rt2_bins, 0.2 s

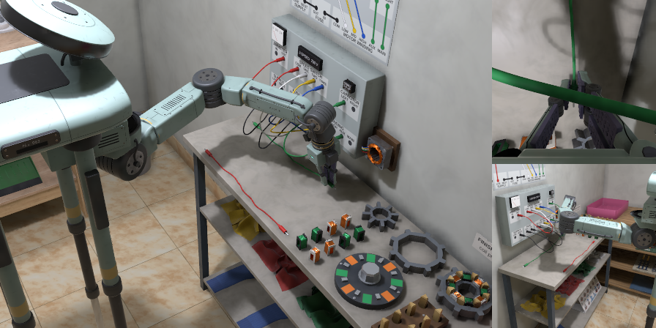R 784 -211 56, 21 0 -98, 98 0 21, 10. Base. Camera -186 -1264 1223, 42 66 -62, 85 -53 1

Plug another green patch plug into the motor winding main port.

0 114 94 138 123 126 143 255 128 128 128
